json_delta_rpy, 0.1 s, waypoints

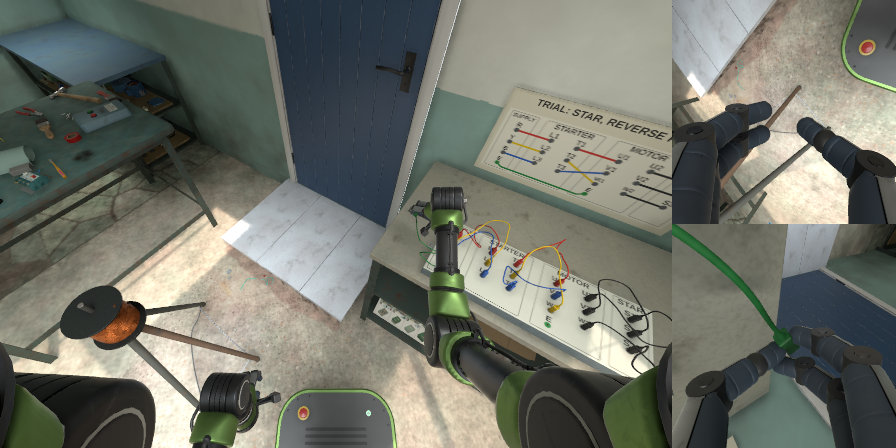R 704 -287 889, 65 26 -71, 29 78 55, 0, tips 0 -7 143, 12 13 148, -12 -4 141. L 192 221 752, 43 7 -90, -89 -16 -44, 21, tips 0 20 145, 12 -19 147, -12 -19 147. Base. Head 0 53. Camera 106 0 1607, 60 0 -80, 0 -100 0

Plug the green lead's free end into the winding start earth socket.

{"right": {"position": {"x": -74.4, "y": 4.1, "z": 46.2}, "rotation": {"roll": 12.7, "pitch": -4.1, "yaw": 9.4}, "thumb": {"thumb_x": 0.0, "thumb_y": 23.8, "thumb_z": -14.0}, "index": {"index_x": 0.0, "index_y": -33.0, "index_z": -18.9}, "middle": {"middle_x": 0.0, "middle_y": -12.3, "middle_z": -7.7}}, "left": {"position": {"x": -0.2, "y": 0.6, "z": -0.2}, "rotation": {"roll": 0.1, "pitch": 0.4, "yaw": -0.7}, "thumb": {"thumb_x": 0.0, "thumb_y": 0.1, "thumb_z": 0.0}, "index": {"index_x": 0.0, "index_y": 0.1, "index_z": 0.0}, "middle": {"middle_x": 0.0, "middle_y": -0.9, "middle_z": 0.1}}, "base": {"forward": 0.3, "left": -0.4, "turn_left": 0.0}, "head": {"pan": -0.2, "tilt": 0.1}}
